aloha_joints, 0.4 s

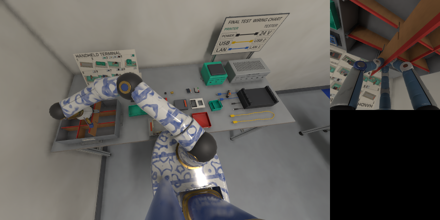R joints -42 66 54 71 -81 71 19, 377 555 136, 44 5 -90, 2 100 7, 0, tips 0 -10 146, 5 3 145, -5 3 146. Torso joints 583. Base. Head -7 63. Camera 2 143 787, 45 -6 -89, -13 -99 0
[-0.726, 1.152, 0.950, 1.234, -1.409, 1.238, 0.334, 0.00, 0.000, -0.010, 0.146, 0.005, 0.003, 0.145, -0.005, 0.003, 0.146, 0.583, 0.000, 0.000, 0.000, -0.127, 1.099]

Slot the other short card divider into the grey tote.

[-0.734, 1.159, 0.935, 1.247, -1.422, 1.228, 0.358, 0.21, 0.000, 0.015, 0.129, -0.023, -0.013, 0.119, 0.025, -0.015, 0.118, 0.583, 0.000, 0.000, 0.000, -0.126, 1.098]
